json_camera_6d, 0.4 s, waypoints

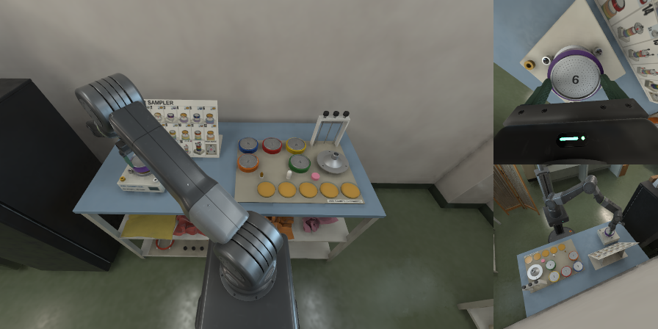R -484 -31 914, 0 65 76, 60 -61 52, 96. Base. Head 1 49. Camera 1571, 0 -65 -76
{"arm": {"position": [-0.484, -0.031, 0.914], "rotation": [-0.798, -0.457, 0.392, 0.602, -0.606, 0.520], "gripper": 0.096}, "base": [0.000, 0.000, 0.000], "head": [0.018, 0.859]}

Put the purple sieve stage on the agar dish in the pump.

{"arm": {"position": [-0.490, -0.026, 0.921], "rotation": [-0.800, -0.456, 0.390, 0.600, -0.604, 0.525], "gripper": 0.088}, "base": [0.000, 0.000, 0.000], "head": [0.016, 0.859]}
